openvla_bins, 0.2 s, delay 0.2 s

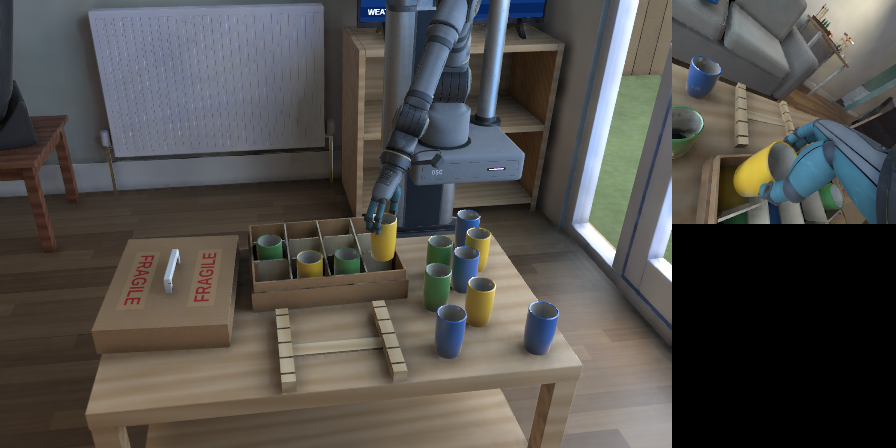R 100 -1 1297, 0 87 49, -59 40 -70, 47, tips 12 9 105, 18 68 105, 3 69 105. Base. Camera 1256, 0 -87 -49

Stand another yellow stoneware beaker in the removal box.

128 142 136 128 128 128 102 128 128 128 128 128 128 128 128 128 128 128 128
